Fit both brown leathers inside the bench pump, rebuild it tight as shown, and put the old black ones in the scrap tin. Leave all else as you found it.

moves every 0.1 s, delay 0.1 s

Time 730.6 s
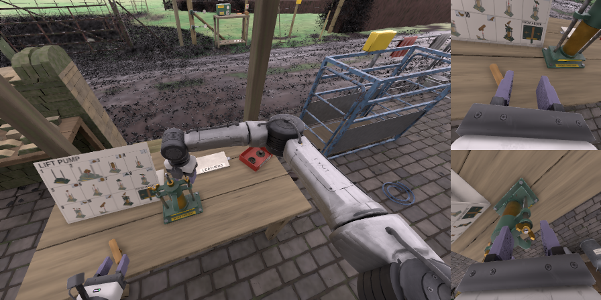C548 R461631331501600500598499478050e542582337 L409660271489537592599500512043e386606161

hold
hold
hold
hold
hold
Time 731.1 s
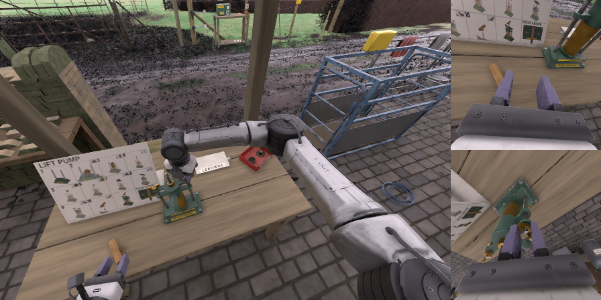C548 R461631331501600500598499478016e542582337 L409660271489537592599500512043e386606161

hold
R500500500500504500500
R500500500500517500500
R500500500500529500500
R500500500500534500500e500499500
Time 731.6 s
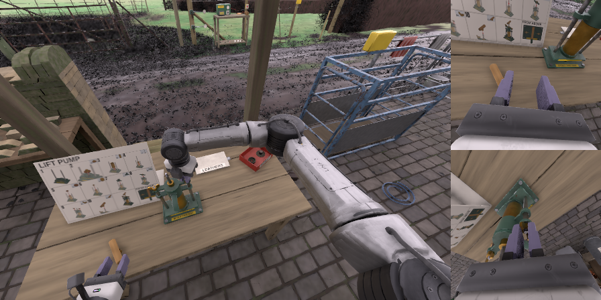C548 R461631331501600500595500469012e542582337 L409660271489537592599500512043e386606161

R500500500501534500500
R500500500501534500500
R500500500500535500500
R500500500500535500500
R500500500500535500500
